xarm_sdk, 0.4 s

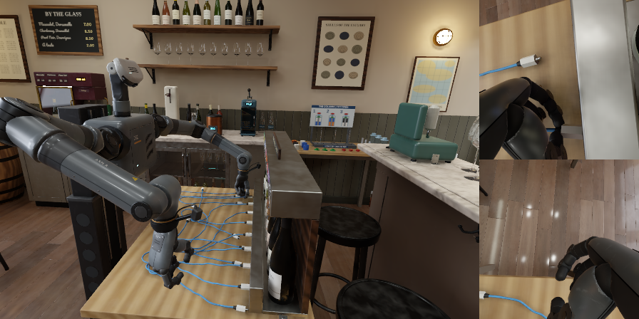R 425 -460 179, 34 50 -80, -41 -69 -60, 11, tips 17 27 107, 26 66 109, 6 43 75, -13 41 67. L 552 311 28, 29 -59 -75, 47 -60 65, 0, tips 15 -37 107, 25 -55 109, 6 -45 63, -14 -43 56. Base. Camera 601 -997 636, -7 96 -28, 100 8 2
right.set_servo_cartesian([425.1, -460.1, 178.7, -143.1, -1.8, -32.1])
right.set_gripper_position(100)
right.move_thumb(17.2, 26.6, 107.4)
right.move_index(25.7, 65.5, 108.9)
right.move_middle(5.6, 43.4, 75.0)
right.move_ring(-13.1, 40.5, 66.6)
left.set_servo_cartesian([552.4, 311.2, 27.5, 139.3, 6.1, 33.1])
left.set_gripper_position(0)
left.move_thumb(15.1, -36.9, 107.3)
left.move_index(24.6, -54.5, 109.0)
left.move_middle(5.6, -45.0, 63.1)
left.move_ring(-13.6, -43.0, 56.3)
base.move(0.0, 0.0, 0.0)

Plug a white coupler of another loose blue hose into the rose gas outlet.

right.set_servo_cartesian([425.8, -460.3, 178.2, -143.1, -1.7, -32.1])
right.set_gripper_position(102)
right.move_thumb(17.2, 26.7, 107.4)
right.move_index(25.4, 65.6, 108.4)
right.move_middle(5.6, 43.2, 74.6)
right.move_ring(-13.5, 40.5, 65.9)
left.set_servo_cartesian([570.3, 309.5, 31.6, 137.1, 4.8, 33.4])
left.set_gripper_position(3)
left.move_thumb(18.4, -48.0, 102.8)
left.move_index(23.7, -44.4, 103.3)
left.move_middle(5.6, -44.8, 63.7)
left.move_ring(-13.5, -43.1, 56.4)
base.move(-0.2, 0.0, 0.1)
